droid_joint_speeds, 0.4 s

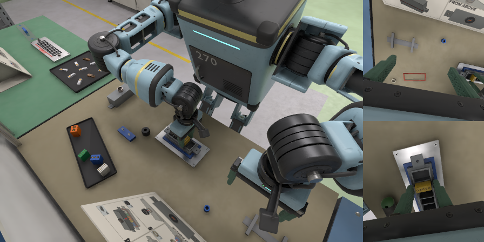R joints 107 5 -98 107 83 -83 12, 351 50 906, 1 0 -100, 100 0 1, 41. L joints 130 62 -98 110 101 -96 48, 451 327 1067, 0 0 -100, 0 -100 0, 110. Torso joints 448. Base. Camera 656 293 1504, -47 -41 -78, -65 76 -1

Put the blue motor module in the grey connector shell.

[0.08, 0.02, 0.10, 0.02, 0.11, -0.08, -0.01, 0.63, 0.00, 0.00, 0.00, 0.00, 0.00, 0.00, 0.00, 0.00, 0.000, 0.000, 0.000, 0.000]
